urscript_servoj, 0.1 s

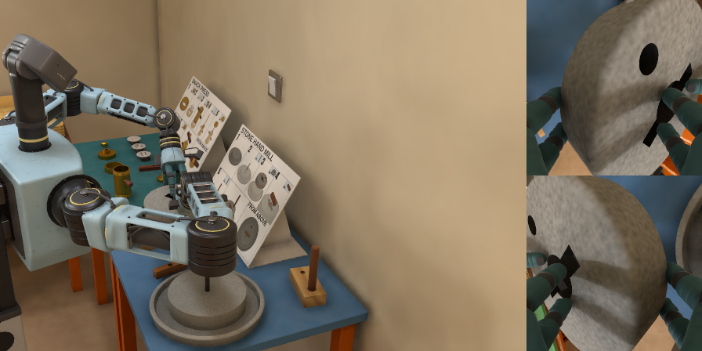R joints 98 67 -103 136 -91 43 -1, 394 -70 196, 22 62 -76, -26 -71 -65, 82, tips 19 -50 131, 19 49 131, -19 48 131, -19 -50 131. L joints 98 45 -103 100 -48 62 -69, 439 50 195, -23 -61 -75, -25 -71 66, 82, tips 19 50 131, 19 -49 131, -19 -49 131, -19 50 131. Torso joints 676. Base. Camera -311 -1269 1015, 56 70 -45, 79 -61 3
servoj([1.7137, 1.1702, -1.7920, 2.3758, -1.5812, 0.7525, -0.0245]) # right
rq_move(67) # right
set_thumb([0.019, -0.050, 0.131]) # right
set_index([0.019, 0.049, 0.131]) # right
set_middle([-0.019, 0.048, 0.131]) # right
set_ring([-0.019, -0.050, 0.131]) # right
servoj([1.7073, 0.7857, -1.8018, 1.7373, -0.8294, 1.0875, -1.2047]) # left
rq_move(67) # left
set_thumb([0.019, 0.050, 0.131]) # left
set_index([0.019, -0.049, 0.131]) # left
set_middle([-0.019, -0.049, 0.131]) # left
set_ring([-0.019, 0.050, 0.131]) # left
set_torso([0.676])
set_base([0.000, 0.000, 0.0000])

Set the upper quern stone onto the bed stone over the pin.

servoj([1.7256, 1.4206, -1.7988, 2.3918, -1.3501, 0.8058, -0.4017]) # right
rq_move(102) # right
set_thumb([0.019, -0.051, 0.131]) # right
set_index([0.019, 0.019, 0.130]) # right
set_middle([-0.019, 0.018, 0.129]) # right
servoj([1.7267, 0.6381, -1.8105, 1.7840, -0.8609, 0.9222, -1.0283]) # left
rq_move(100) # left
set_index([0.019, -0.018, 0.129]) # left
set_middle([-0.019, -0.015, 0.128]) # left
set_torso([0.678])
